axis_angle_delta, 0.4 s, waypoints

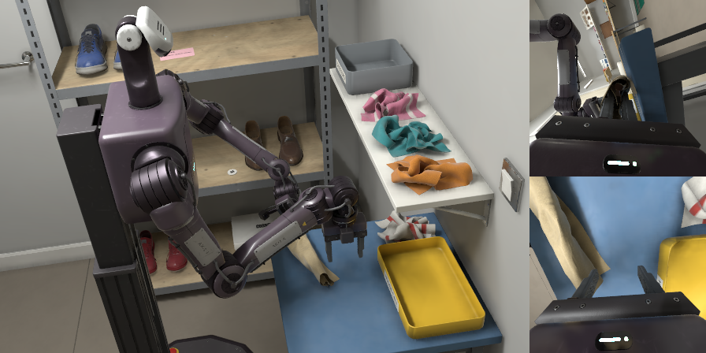R 498 -93 70, 1 0 -100, 100 -1 1, 72. L 386 67 31, -1 -100 0, 42 0 -91, 12. Base. Camera 240 -1318 1207, 4 82 -57, 99 -12 -9

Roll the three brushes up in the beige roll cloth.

right position: 0.0 0.0 0.0
left position: -1.1 0.0 0.0; rotation: -0.02 -1.00 -0.01 15.7; gripper: 0.9
base: 0.0 0.0 0.0
